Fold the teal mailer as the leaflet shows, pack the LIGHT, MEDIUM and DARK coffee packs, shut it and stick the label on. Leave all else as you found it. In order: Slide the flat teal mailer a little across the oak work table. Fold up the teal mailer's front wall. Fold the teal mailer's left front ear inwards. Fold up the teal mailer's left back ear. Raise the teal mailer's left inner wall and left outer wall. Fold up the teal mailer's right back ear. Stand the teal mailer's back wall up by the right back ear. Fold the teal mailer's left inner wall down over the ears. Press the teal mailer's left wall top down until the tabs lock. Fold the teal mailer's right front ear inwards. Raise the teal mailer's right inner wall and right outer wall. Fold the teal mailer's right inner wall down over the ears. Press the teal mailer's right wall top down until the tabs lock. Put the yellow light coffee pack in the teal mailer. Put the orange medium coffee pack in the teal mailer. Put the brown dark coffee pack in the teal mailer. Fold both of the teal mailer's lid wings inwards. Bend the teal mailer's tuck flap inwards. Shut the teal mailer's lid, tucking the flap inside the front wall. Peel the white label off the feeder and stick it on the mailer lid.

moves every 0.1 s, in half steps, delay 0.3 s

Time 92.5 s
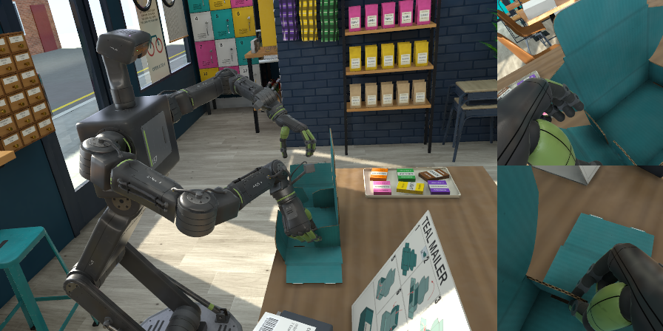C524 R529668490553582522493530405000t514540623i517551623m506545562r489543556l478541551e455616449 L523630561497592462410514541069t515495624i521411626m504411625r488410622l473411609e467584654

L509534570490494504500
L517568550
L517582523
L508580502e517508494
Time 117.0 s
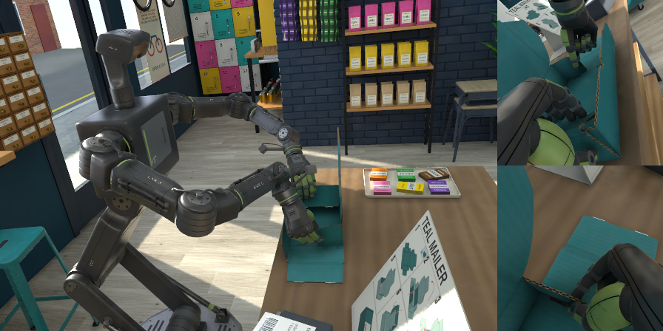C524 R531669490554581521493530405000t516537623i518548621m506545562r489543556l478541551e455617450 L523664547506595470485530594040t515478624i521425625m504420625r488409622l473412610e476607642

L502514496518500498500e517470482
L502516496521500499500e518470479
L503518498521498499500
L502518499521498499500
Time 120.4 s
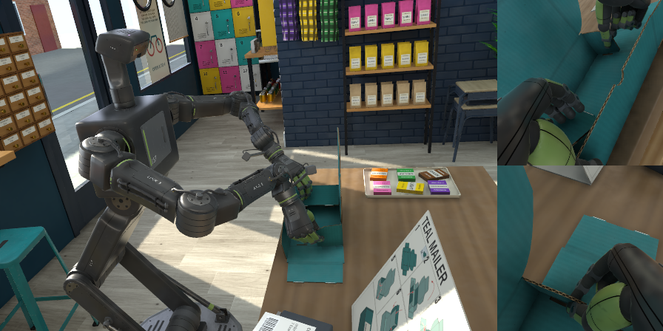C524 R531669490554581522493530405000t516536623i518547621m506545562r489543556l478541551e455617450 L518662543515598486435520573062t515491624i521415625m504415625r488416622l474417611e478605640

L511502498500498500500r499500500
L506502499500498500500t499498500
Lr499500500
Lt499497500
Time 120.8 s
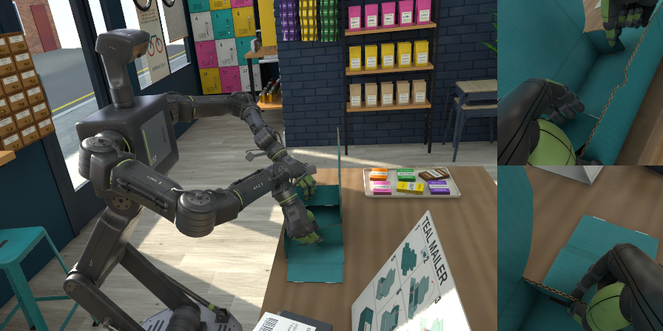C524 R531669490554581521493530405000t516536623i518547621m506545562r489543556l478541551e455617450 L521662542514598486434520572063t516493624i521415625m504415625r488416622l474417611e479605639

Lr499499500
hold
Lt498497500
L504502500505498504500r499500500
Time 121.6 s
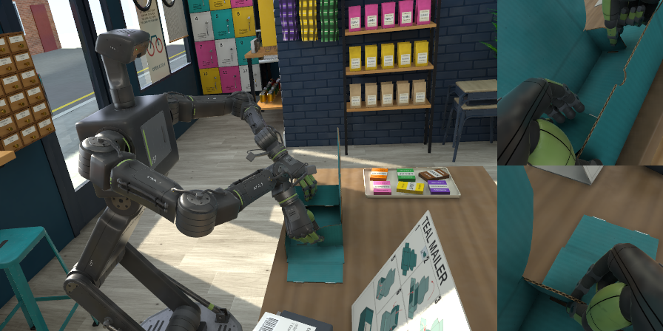C524 R531669490554581521493530405000t516536623i518547621m506545562r489543556l478541551e455617450 L521662542513599489432517572062t515492624i521415625m504415625r487414621l474416611e479605638

L506512499521496518500
L504512500517498515500r500501501l498496498
Lt499497500l498496498
Lt499500500i500501501r500505501l498497498
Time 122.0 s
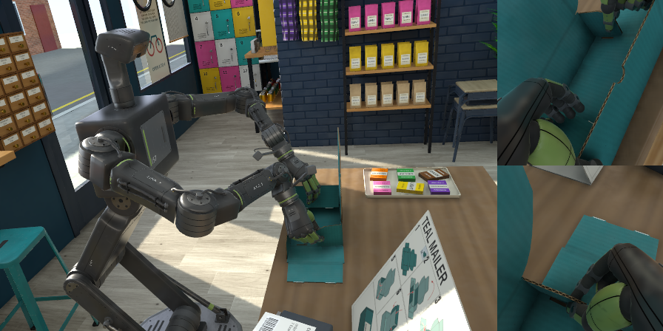C524 R531669490554581522493530405000t516536623i518547621m506545562r489543556l478541551e455617450 L522664542501600502429499571062t515491625i521415625m504415625r487414621l474416610e484600631

L501504502501498502500t500497500i500504501m500501500r501507500l498503499
Lt500492499i500506500m500502500
Lt500489499i500507500m500503500
Lt500491499i500504499
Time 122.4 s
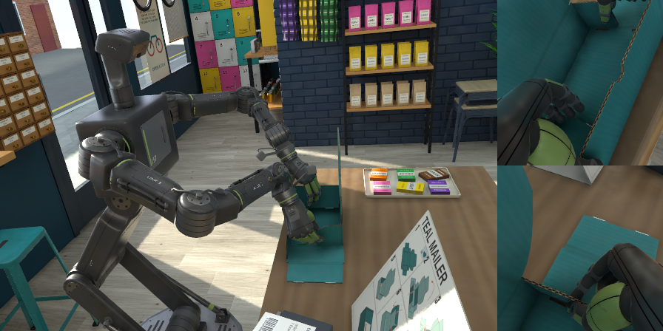C524 R531669490554581522493530405000t516536623i518547621m506545562r489543556l478541551e455617450 L522664542496600507429492570062t515492625i521415625m504415625r487415622l474415610e486599627

Lt500490499i500504499m500504499r500506500l499506500
Lt500493500i500502500m500504500r500507500l499507500
L504504502501496502500t500495500i500500501m500502500
R496526500 L501506506502496503500t500497500i500498501
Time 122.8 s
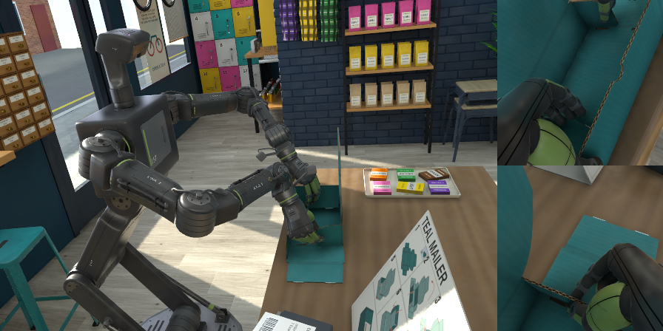C524 R531669490554581522493530405000t516536623i518547621m506545562r489543556l478541551e455617450 L522665542495600507429492570054t515489624i521423625m504418625r488419622l473416609e486599627

R496524500 L490506511502504503500t499497500
L479506516501514502500t499498500m500499500
L478504518500524500500t499498500i500501500m500502500r499504499l499507501
R496522500 L484502520499530503500r499501499l499502501
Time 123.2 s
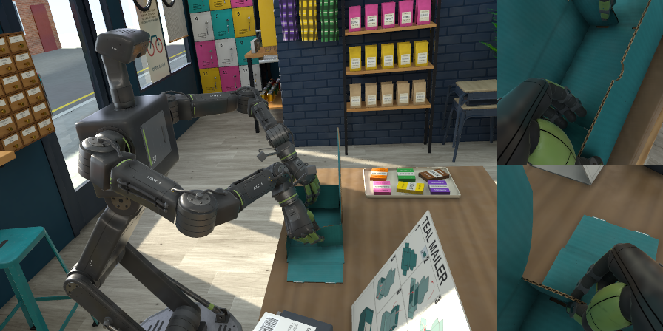C524 R531669490554581522493530405000t516536623i518547621m506545562r489543556l478541551e455617450 L522665542494600508429490570052t516489625i521423626m504421625r488424622l474419608e486599627

L497502518499534503500t500504500i500493500m500495500r500493500l499496501
L508502516501532502500m500493500r500490500l498491500
L517500508501520502500r500489500l498492500
L525498498r500491499l498495499
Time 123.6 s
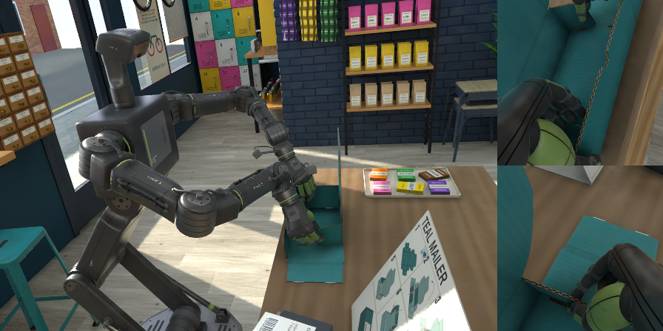C524 R531669490554581522493530405000t516536623i518547621m506545562r489543556l478541551e455617450 L519665545495600509444490582049t515486625i521423626m504422625r487424622l474420609e484598631

L531500493500498500500e508498483
L531500490500490500500e511492479
L529498486500484500500r500502500l499500500e509498480
L526500489500484500500r500504501l499501501e507502481
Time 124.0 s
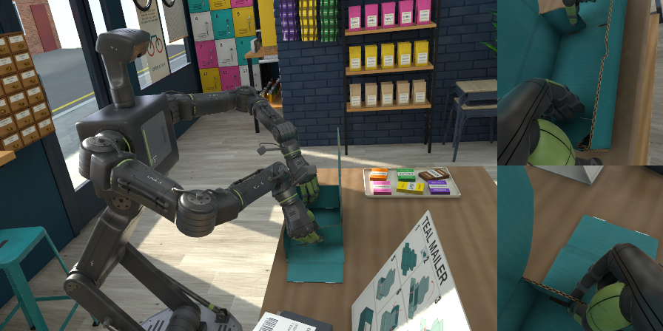C524 R531669490554581522493530405000t516536623i518547621m506545562r489543556l478541551e455617450 L523666547496599510454490588061t515491625i521416626m504415625r488411621l473410609e484598631

L516500492500488500500r500504501l499502501
Lr500503501
Lr499502500l498501500
Lr499502500l498502501
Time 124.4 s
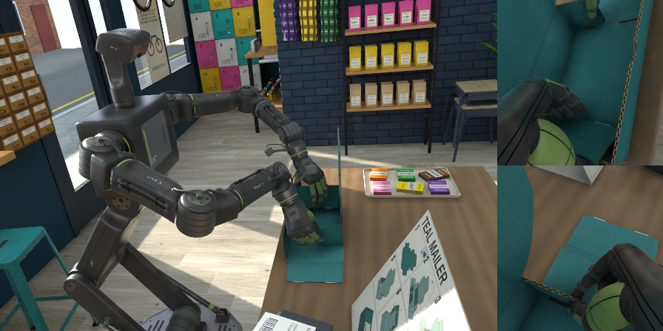C524 R531669490554581522493530405000t516536623i518547621m506545562r489543556l478541551e455617450 L529666544495599509445490583063t515493624i521415626m504415625r488413622l473410609e486598626

Ll498503501
Lt501497500
L502500499500500500500r500502500
L503502501502508499500
L506504501503514501500t501496500
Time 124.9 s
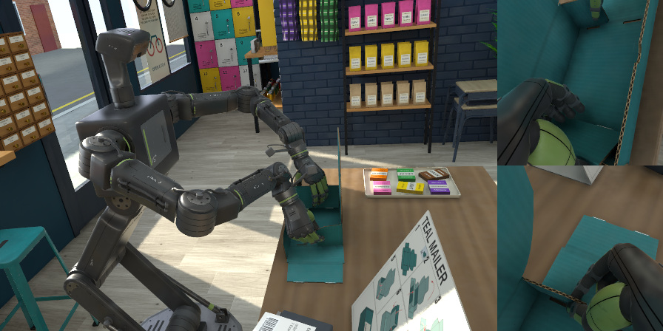C524 R531669490554581522493530405000t516536623i518547621m506545562r489543556l478541551e455617450 L529666544495599509445490583063t515493624i521415626m504415625r487414622l473411609e486598626

L507506500504516502500l498502500
L507506500502518503500
L507506500501518502500t500501500
L507506500501518502500r500500499
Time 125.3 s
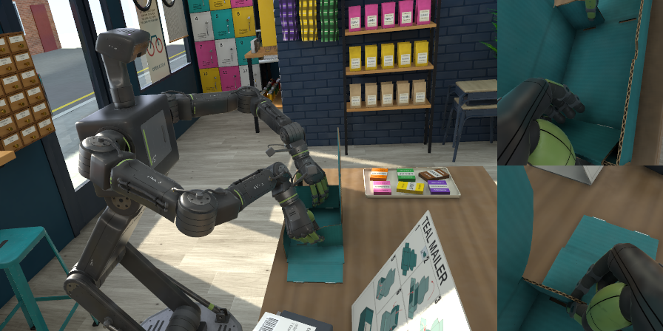C524 R531669490554581522493530405000t516536623i518547621m506545562r489543556l478541551e455617450 L529666544496599510450489586061t515491624i521415626m504415625r488415622l472413609e487598626

L504504500503518501500l500501500
L504504500503518501500t500494500i500505500m500506500l500507500
L507504500501520502500t500488500i500511500m500512500r500500501l501512500
L510506501498522501500t500488500i500511500m500512500r500500501l501504500
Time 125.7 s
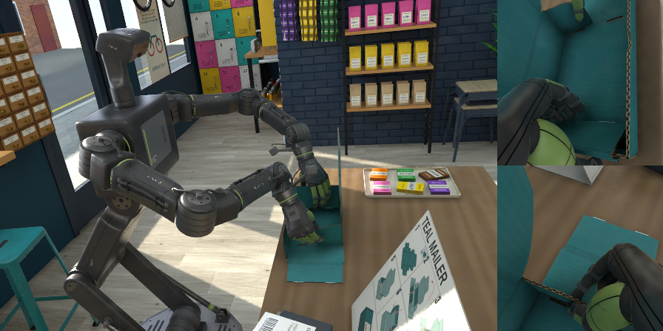C524 R531669490554581522493530405000t516536623i518547621m506545562r489543556l478541551e455617450 L531667545496599512464488593060t515490624i521415626m504415625r488416621l471414609e487600623

L517508504493526500500t500489500i500512500m500512500l501496500
L520508506488532500500t500500499i500501500m500499500l501500500
L523508507487534501500t500499499i500500499m500498499r500501500l500499500
L521508508486530500500m500497499l500499500
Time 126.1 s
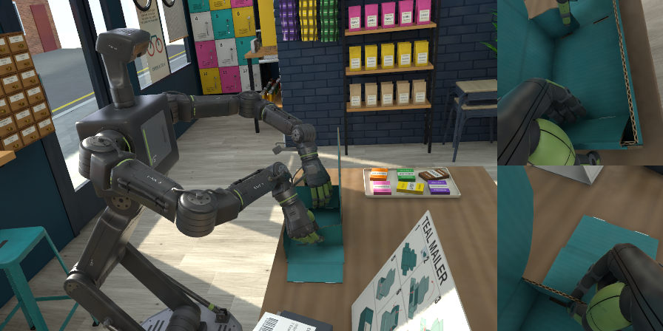C524 R531669490554581522493530405000t516536623i518547621m506545562r489543556l478541551e455617450 L533669545498599512480488597040t515480624i521426626m504425625r488415622l472421609e488603621

L513506506486520500500t500493499i500505499m500506499l500499500
R496522500 L505502504488508500500m500506500r500501500l500499500
L502498503489500502500l500499500
L503498505489498502500t500497500i499505500m500504500l500499500
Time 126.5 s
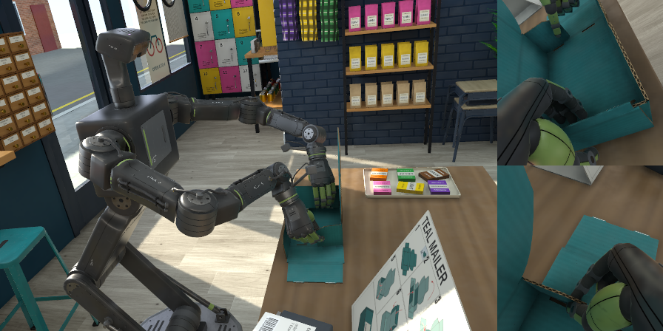C524 R531669490554581522493530405000t516536623i518547621m506545562r489543556l478541551e455617450 L537670546500600503500497600038t515478624i521427625m504424625r488416622l473419609e488608618

L501498506489498502500t500497500i499505499r500501500
L501498506489500502500t500496500i499505499m500504499l500499500
L500498504489500502500t500495499i500507499m500506499r500501500
L500498504489498502500t500494499i500507499r500502500
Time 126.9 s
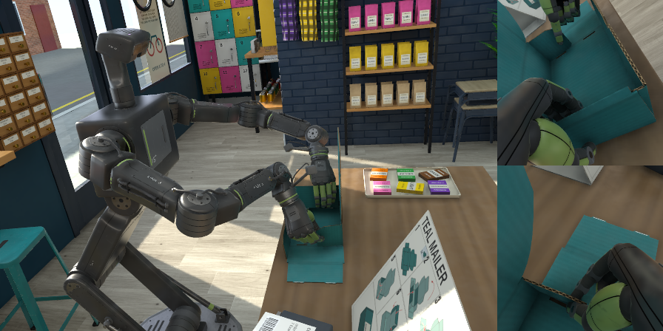C524 R531669489554581522493530405000t516536623i518547621m506545562r489543556l478541551e455617450 L538670546499600494504506600029t516472623i521429625m504427625r488417622l473417609e487611619

L500496504486498504500t501493498i500508498
L500492504483500503500t501492498i500509498m500506498r500502500
L500492504482500502500t501491497m500507498r500502500e495510510
L500494504485500502500t501490497i500509498r500502500
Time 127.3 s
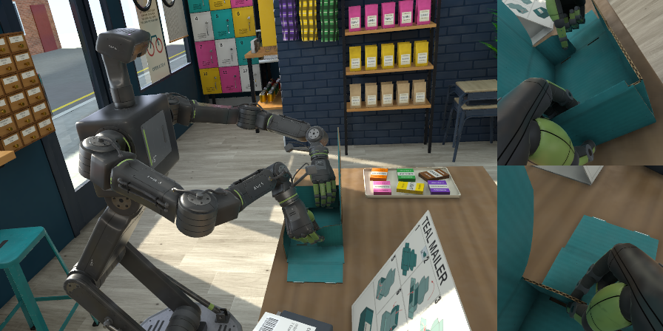C524 R531669490554581522493530405000t516536623i518547621m506545562r489543556l478541551e455617450 L538670546497599486504514599025t515469623i521431625m504428626r488418622l473416609e485614621

L501496502498498501500t501489497i499509498r500503500
L501500497515498498500i499510497m500507498
L499502494525500494500t501489497i499511497m500508498r500503499
L499502494525500494500t501487496i500511497r500503499
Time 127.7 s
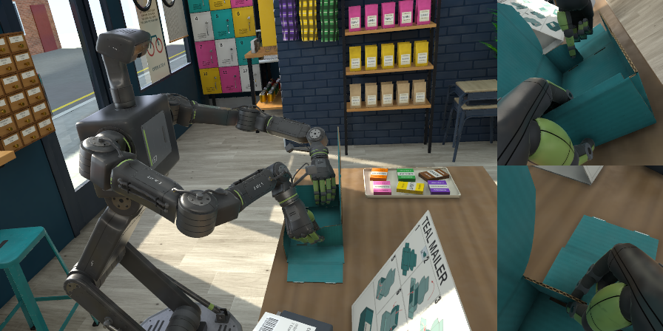C524 R531669490554581522493530405000t516537623i518547621m506545562r489543556l478541551e455617450 L538669547495596474503526596021t516467622i521433625m504430625r488420622l473416609e484616622

L501502497515500498500t502485495i500511497r500503500
Lt502483494m500506498
Lt502483494i499510497m500506498r500502500
Lr500503500
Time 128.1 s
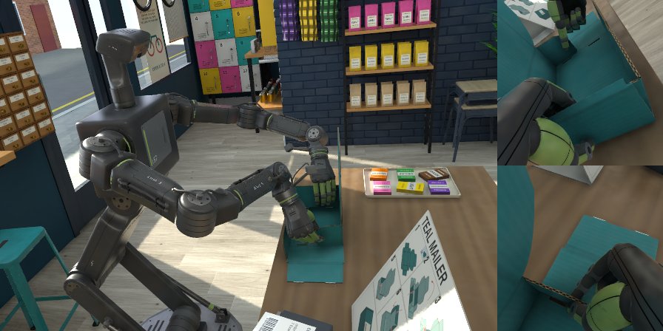C524 R531669490554581522493530405000t516536623i518547621m506545562r489543556l478541551e455617450 L538670546498599489504511599018t515467623i521436625m504433625r488424621l473416609e486612620

Li499510497m501506498
L499496498497500499500t502480492i500512496m501507498r500503500
L500496500492500503500t502478491i500513496m501508498r500503500
L501494502488500503500t502477491i499514496r500503499
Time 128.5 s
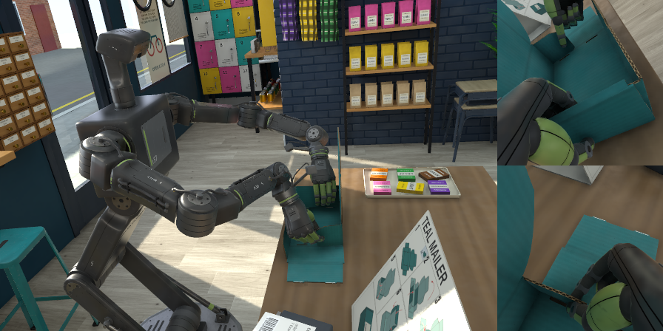C524 R531669490554581522493530405000t516536623i518547621m506545562r489543556l478541551e455617450 L538670546498599489504511599017t516466623i521436625m504433625r488426621l473416609e486612620

L499494503485500502500t502483494i499511497m500507498
L499492503485498502500t501485495r500502500
L501494502485498502500t502482493i500513496m500508497
L501494502485500502500t502479491i499515494m500509496
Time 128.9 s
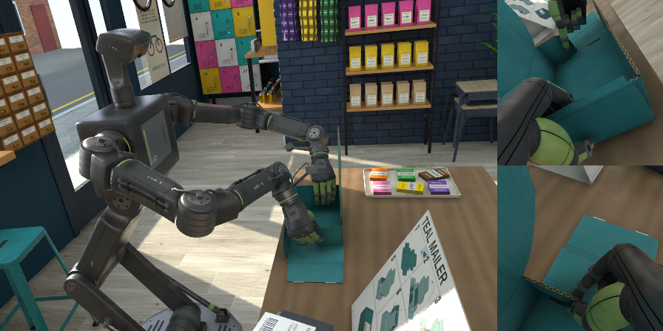C524 R531669490554581522493530405000t516536623i518547621m506545562r489543556l478541551e455617450 L538670547497599484504516599015t516465622i521437625m505434625r488430621l473416609e485614621

L499492503483500503500t503476489i499517494m500510496r500504499l500501500
L499492503488500503500
L501492502t503475489m500510496r500504499
L502494499500498500500l500503501
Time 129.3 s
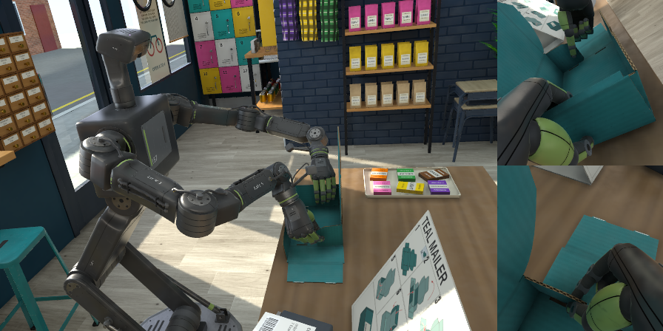C524 R531669490554581522493530405000t516536623i518547621m506545562r489543556l478541551e455617450 L538669547495596472503528596014t515464622i521437625m504434625r488430622l473416609e483618623

L501496497509498499500
L501500497515498498500e507476500
L501502497518498496500l499501500
L500504496518498496500
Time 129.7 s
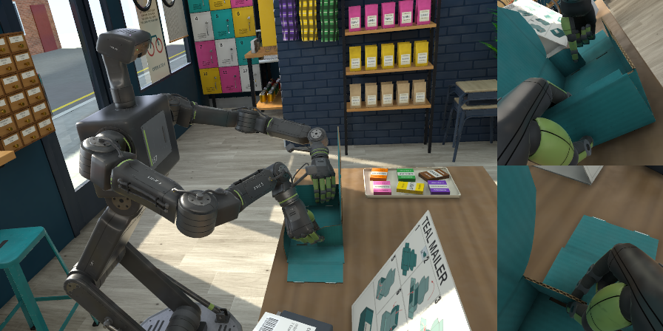C524 R531669490554581522493530405000t516537623i518547621m506545562r489543556l478541551e455617450 L538669547494595470504530595013t515464622i521438625m504435625r488432621l473416609e483618623

L500506493520498497500i500515494m501508497r500502500
L499506494515500498500
L500504496
Lt503475488i499513495m500507498r500502500
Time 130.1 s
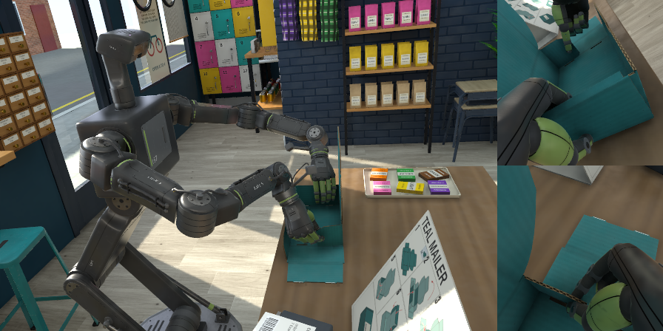C524 R531669490554581522493530405000t516537623i518547621m506545562r489543556l478541551e455617450 L538669547497598483504517598009t516462622i521440624m504437624r488433621l472418610e485613622

hold
hold
L498500497494500501500r500503499
L497498499486500504500
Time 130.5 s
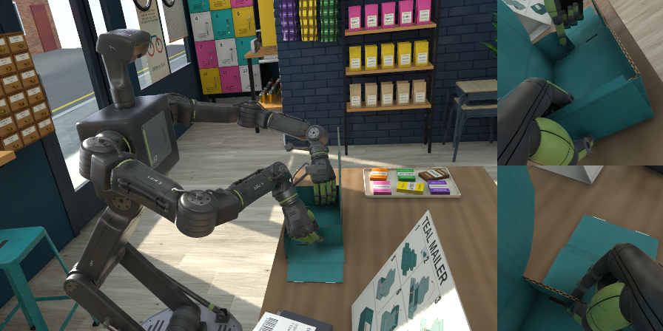C524 R531669490554581522493530405000t516536623i518547621m506545562r489543556l478541551e455617450 L539670547498599489504511599008t516462622i522441624m505438624r488435621l472417610e486612621

L497496499482500504500
L497496499482500504500
L497496499482500504500
L497494499482498504500
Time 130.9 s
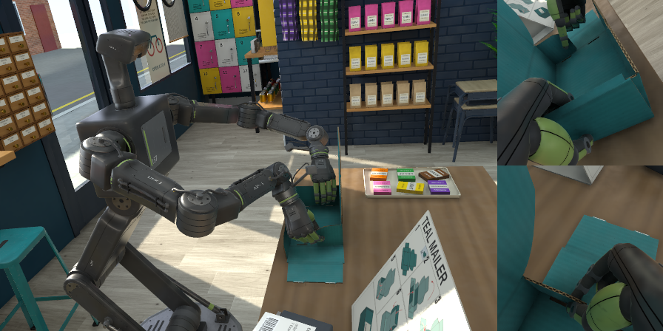C524 R531669490554581522493530405000t516536623i518547621m506545562r489543556l478541551e455617450 L539670547497599484504516599007t516462622i522442624m504439624r488436621l472417610e485613621

L499492498482498504500
L500492500479498504500t502475489m500506498l500503501
L501492502477498505500
L501492502477496505500
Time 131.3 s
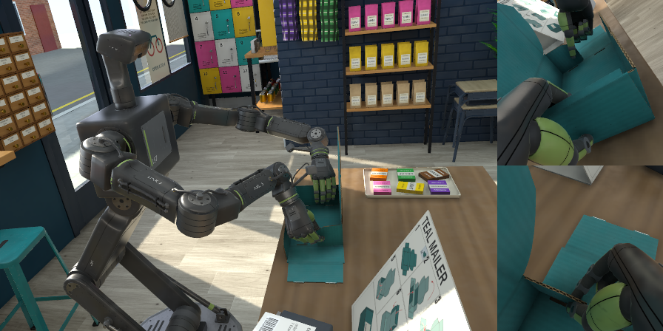C524 R531669490554581522493530405000t516536623i518547621m506545562r489543556l478541551e455617450 L538669547494596471504529596007t516462622i522441624m504439625r488435621l472415609e483618623

Lt503472487i499512496m500505498
hold
L503494501503496501500
L502498499512496497500
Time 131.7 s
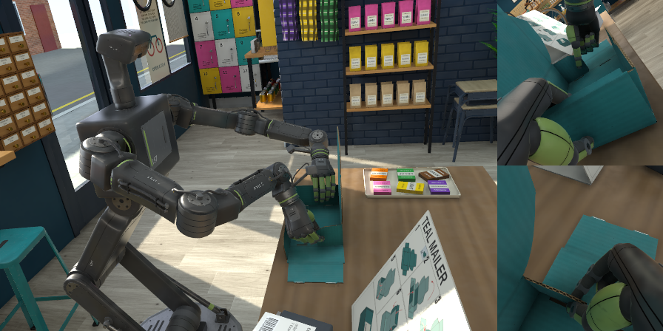C524 R531669490554581522493530405000t516536623i518547621m506545562r489543556l478541551e455617450 L538668547492592461504540592009t516465623i522442624m504440625r488436621l473414609e482621622

L501500497517496497500
L500502496520496497500t503470486i499513496m501506498l499502500
L501504494521498496500i499513495e511474495
L500506493521498496500l500501500
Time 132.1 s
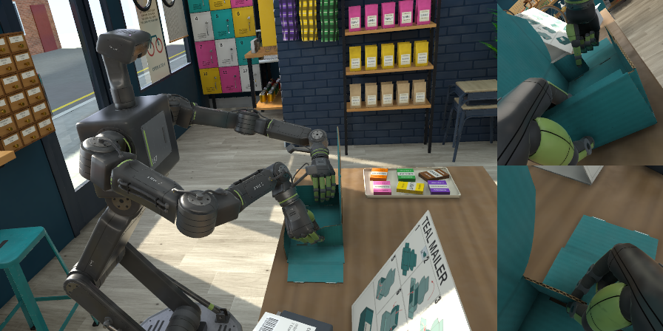C524 R531669490554581522493530405000t516536623i518547621m506545562r489543556l478541551e455617450 L538668547494593465504535593008t516464623i522443624m504440625r488436621l473415609e483619623

L500506493522498498500t503472486i498514495m500507498l500501500
L497506492521500496500i498513495
L499504494514500496500t503471486
L500502496506500499500l500501500
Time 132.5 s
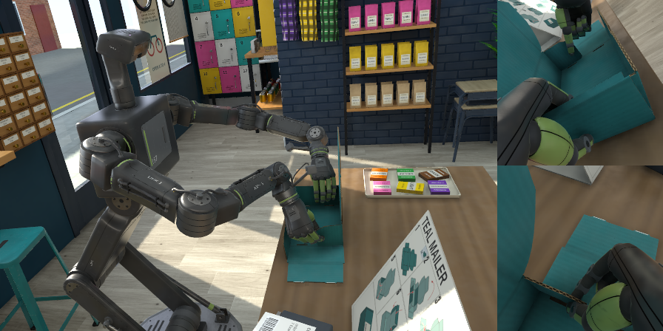C524 R531669490554581522493530405000t516536623i518547621m506545562r489543556l478541551e455617450 L539669548497598479503521598005t516462623i522444624m505441625r488437620l472417609e485614622

hold
hold
L500504496509500499500
R494520499 L499506494515500498500
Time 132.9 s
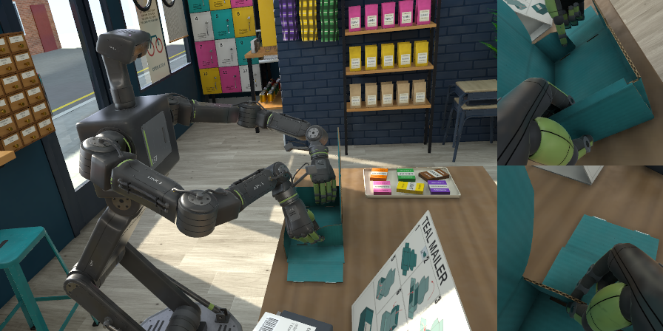C524 R531669490554581522493530405000t516536623i518547621m506545562r489543556l478541551e455617450 L539670547498599489503511599005t515462623i521444624m504441625r488437620l472419609e486612621

R494514499 L500506496512500497500
R494506499t503529487i503485492
R496506500t503524490i502488494
R496506500t502517494i501492497
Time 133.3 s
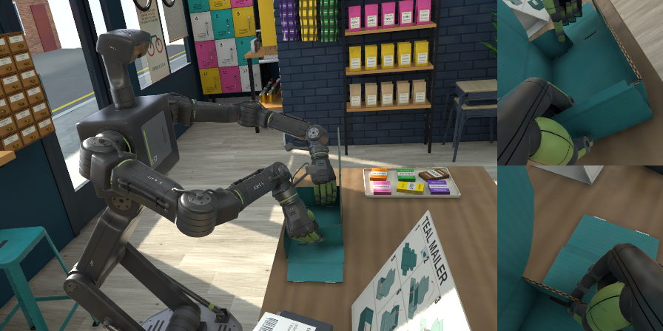C524 R531669490554581521493530405000t516536623i518547621m506545562r489543556l478541551e455617450 L539670547499600494503506600004t515462623i521445624m504441625r488437620l472419609e487611620

Rt501506498i501497499
Rt500499500i500501500
Rt500497500i500503500
hold
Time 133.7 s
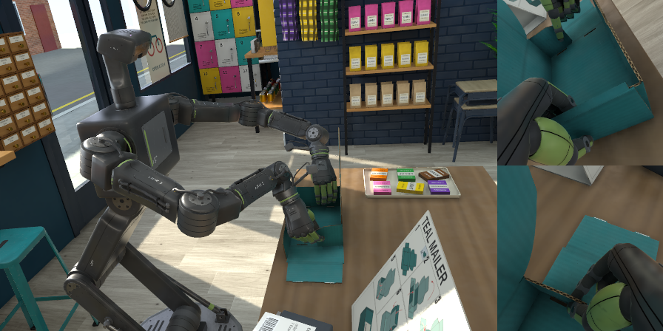C524 R531668490553582521493529405000t515536623i518548621m506545562r489543556l478541551e455617450 L539670547499600496503504600004t515462623i521445624m504441625r488437620l472419609e487610620

Ri500502500
Rt500495500i499506501m500500502r500499501l500499501 Lt505470485i500511496m500505498l500501500
Ri498510503r500498504l501498503
Ri498511503m500499507r500499503l501498505
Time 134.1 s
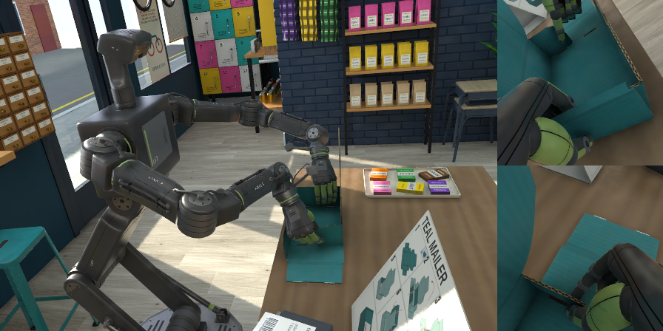C524 R531670490553582522493530405000t515533624i518551621m506545562r489543556l478541551e455617450 L539670547499600495503505600004t515462623i521445624m504441625r488437620l472419609e487610620

Ri498508503m500499504r500499507
R497494499t500496501i499508502m500499507
R497476499m500500505r500499505l500500502
R497456502t500495500i500506500m500500505r500500502l500500502
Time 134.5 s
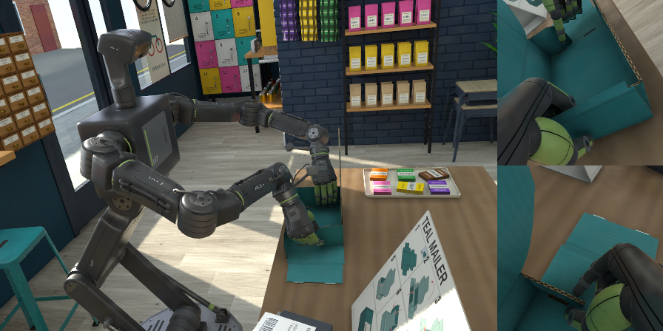C524 R531670490553582522493530405009t515529624i516561624m506544567r490541560l479539554e455617450 L539670547500600495503505600004t515461623i522444625m504441625r488437620l472420609e487610620

R494452506496494500500t500497500r500500502e507472496
R493458507493486500500i500503500m500500502l501500502
R491464508489478497500t500499500
R488470507483472496500t500499500i499502500l501500502
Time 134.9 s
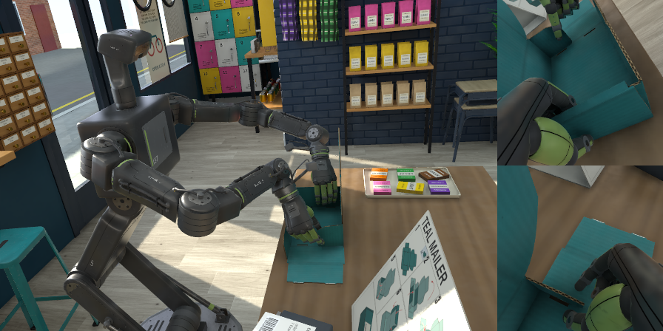C524 R531665490553582522493530405016t515525625i515568626m507544572r490540565l478539557e455615450 L539670547500600495503505600004t515461623i522444625m504441625r488437620l472420609e487610620

R488476510482468495500l500500501
R487480513482468495500t500498500
R487480513483468496500i500501500
R486480516483468496500t500498500i500501500
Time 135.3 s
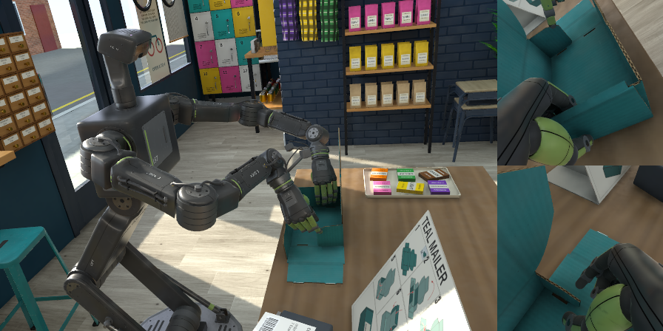C524 R529657492551583522508521403019t515523624i515571626m507544574r490541566l479539559e455610447 L539670547500600495503505600004t515461623i522444625m504441625r488437620l472420609e487610620

R486482516483468496500e497478488
R487482513482468495500i500502500
R485480514482468495500t500499500
R485480514483468496500t500498500
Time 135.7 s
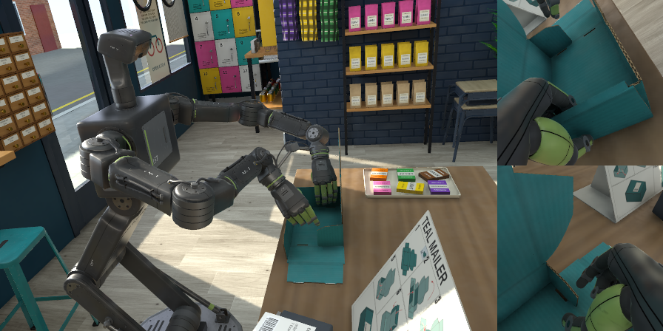C524 R526653495548585523532508406022t515521624i515572625m507544574r490541566l478539560e454607444 L539670547500600495503505600004t515461623i522444625m504441625r488437620l472420609e487610620

R486482516483470496500
R486482516483470496500i500501500 Li498512495r500502500l500501500
R486480516482468495500e493474485
R489482512483470496500
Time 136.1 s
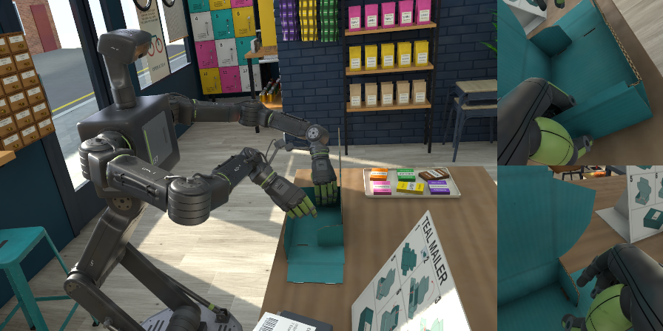C524 R524650498546586523553494416024t515520624i515574625m507544574r490541566l478539560e453603441 L539670547500600495503505600004t515461623i522444625m504441625r488437620l472420609e487610620

R493488507489482497500
R495494503497494499500
L496504500503500501500
Lt506471485r500503499l500501500
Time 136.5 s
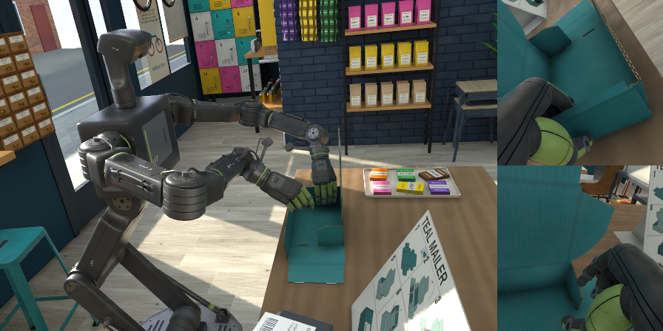C524 R521646501543587522570482431025t514519624i515575625m507544574r490541566l478539560e452598439 L539670547500600495503505600004t515461623i520444625m504441625r488437621l472420609e487610620

hold
hold
hold
R497498499
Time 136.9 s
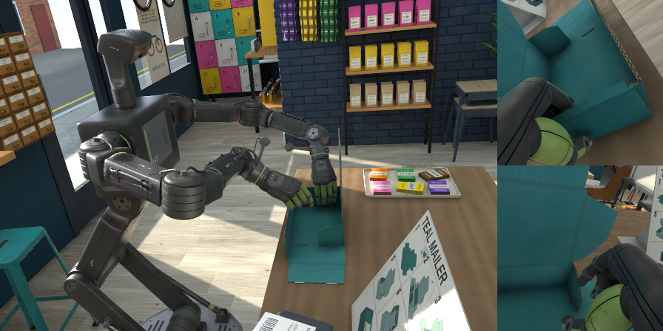C524 R520645502543588522572481433025t514519624i515575625m507544574r490541566l478539560e452598439 L539670547499600496503504600004t515461623i520444625m504441625r487438620l472421609e487610620

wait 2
R497496499t501499500i500502500
Rt500492501i501509501m499501511r500500503l501500501
R497498499t500481501i503517501m498511532r500501525l501498514
Rt500474499i505525499m498539547r497527551l499510538
Rt501477498i505522498m498559539r496557551l494540547
Rt501485498m499552520r498560531l490562530
